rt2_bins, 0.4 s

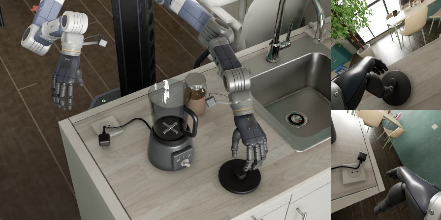R 577 27 101, 0 0 -100, 100 0 0, 96, tips 15 -12 123, 21 106 124, 4 106 125, -13 107 122, -28 104 102. L 698 600 80, 24 -6 -97, -72 -68 -13, 50, tips 15 -14 124, 21 -79 125, 4 -79 125, -12 -80 122, -28 -82 109. Camera 1639 635 1196, -69 -19 -70, -26 97 -1

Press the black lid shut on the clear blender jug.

0 128 128 128 128 128 128 0 128 128 128 128 128 128 128 128 128 128 128 128 128 128 128 129 128 107 128 128 128 123 128 127 128 128 128 128 128 128 128 128 128 128 128 128 128
